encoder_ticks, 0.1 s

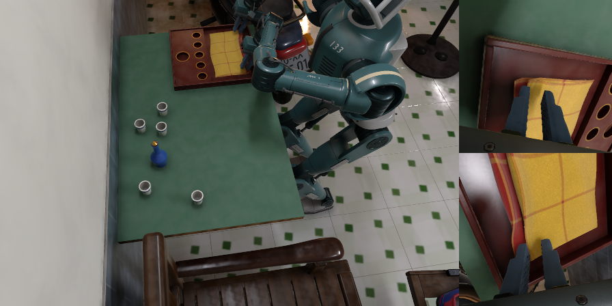R joints 111 102 -117 137 -112 70 -51, 343 -377 37, 39 0 -92, 92 -1 39, 16. L joints 95 -17 -100 93 72 -87 23, 346 -163 39, 41 1 -91, 91 1 41, 16. Torso joints 290. Base. Camera 560 827 1067, -8 -51 -86, -99 14 1
3309,3213,714,3607,772,2848,1466,16,3131,1855,911,3110,2865,1053,2306,16,290,0,0,2048

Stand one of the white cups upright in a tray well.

3330,3148,754,3585,865,2923,1511,56,3136,1895,961,3128,2930,1032,2268,16,290,0,0,2048
